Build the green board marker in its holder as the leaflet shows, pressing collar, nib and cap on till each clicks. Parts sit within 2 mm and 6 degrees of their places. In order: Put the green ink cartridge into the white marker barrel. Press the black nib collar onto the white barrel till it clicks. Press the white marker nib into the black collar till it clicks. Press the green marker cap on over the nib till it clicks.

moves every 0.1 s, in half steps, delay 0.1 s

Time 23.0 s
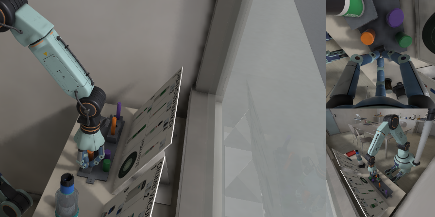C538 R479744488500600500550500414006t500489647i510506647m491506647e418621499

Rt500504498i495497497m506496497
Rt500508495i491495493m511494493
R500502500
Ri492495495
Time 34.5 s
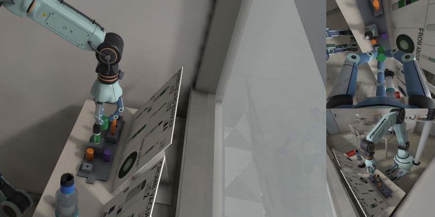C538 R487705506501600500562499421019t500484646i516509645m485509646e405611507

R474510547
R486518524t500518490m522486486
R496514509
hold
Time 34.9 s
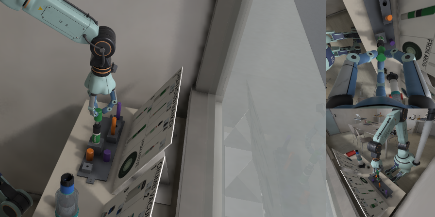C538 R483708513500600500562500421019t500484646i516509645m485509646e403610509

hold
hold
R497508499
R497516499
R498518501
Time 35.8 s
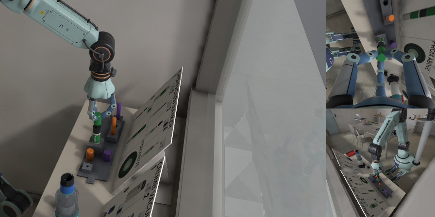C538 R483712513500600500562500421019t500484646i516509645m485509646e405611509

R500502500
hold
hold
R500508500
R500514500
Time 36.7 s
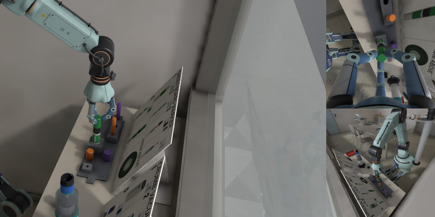C538 R483715513501600500562500421018t500484646i516509645m485509646e406611509

hold
hold
R498506501
R498500501
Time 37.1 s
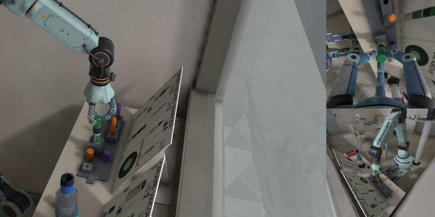C538 R483716513501600500562500421018t500484645i515509645m485509646e406611509

R500494500
R500490500
R500490500t500517491i479489488m523486484
R500492500
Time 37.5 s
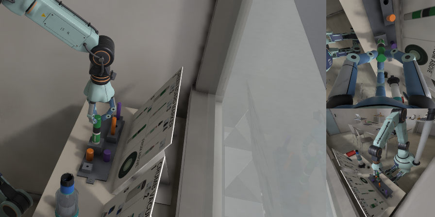C538 R483714513500600500562500421018t500484645i515509645m484509646e406611509

R500494500
hold
hold
hold
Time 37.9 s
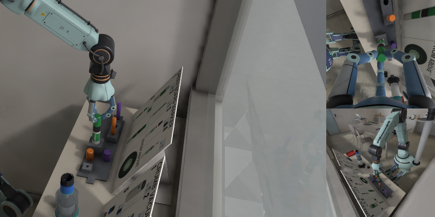C538 R483714513500600500562500421019t500484645i515509645m484509646e405611509

hold
R500506500
R500512500
hold
hold
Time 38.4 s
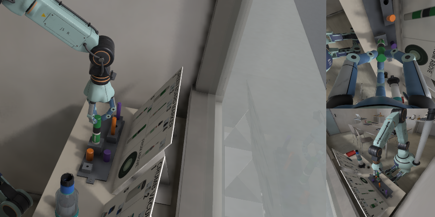C538 R483715513500600500562500421019t500484645i515509645m484509646e406611509

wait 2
Rt500509496i489494495m513492493
Rt500501500i499500500m501500500
R500498500t500498500i502501500m498501500
R500492500t500496500i503502500m497502500
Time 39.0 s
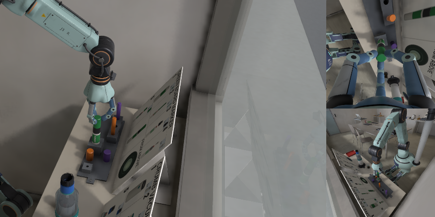C538 R483715513500600500562500421022t500483646i517510646m483510647e406611509

R500472500t500488500i509505500m491505500
R498452501500500496500t500481500i516509500m485508499
R494440501500500484500t500485500i512507501m488506500
R488438502501500474500t500492500i507504501m493504500
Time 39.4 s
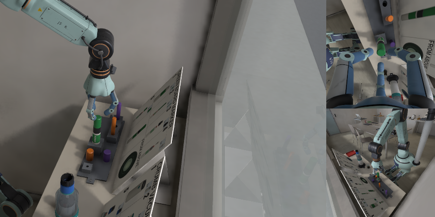C538 R482706513506600500562497421051t500466646i529517646m471517646e399608509

R485452502503498468500
R483468503503498464500
R481474504504500463500
R480472505505500465500
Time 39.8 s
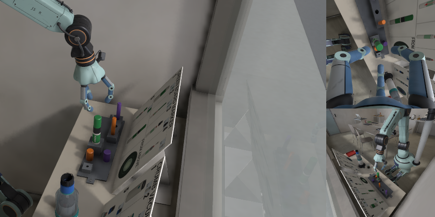C538 R480697514531595502559482422055t500464646i531518647m469518646e381601508

R475472505504500466500
R472472504503500464500
R469472506503500464500
R466472505504500466500
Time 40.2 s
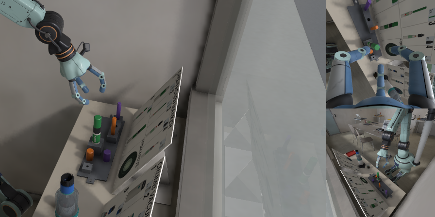C538 R474691515555583504553469421055t500464646i531518647m469518646e363599507

R466474505504500466500
R465476504503500468500
R471480505502498476500
R479486503502500483500
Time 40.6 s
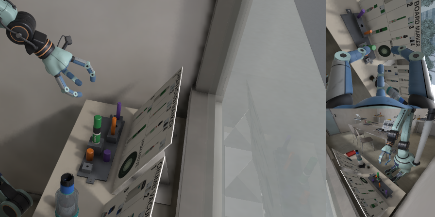C538 R468685516573568506545459421055t500464646i531518647m469518646e346599507

hold
R498500501501500497500
hold
hold
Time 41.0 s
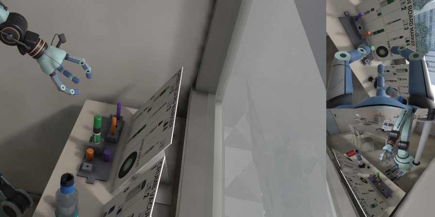C538 R467684516576565506543458420055t500464646i531518647m469518646e344600507

hold
hold
hold
hold
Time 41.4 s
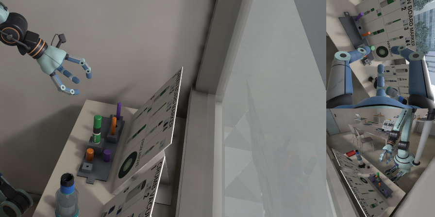C538 R467684516576565506543458420055t500464646i531518647m469518646e344600507

hold
hold
hold
hold
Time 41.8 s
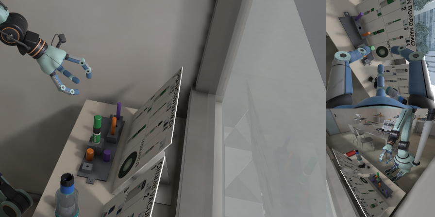C538 R467684516576565506543458420055t500464646i531518647m469518646e344600507

done
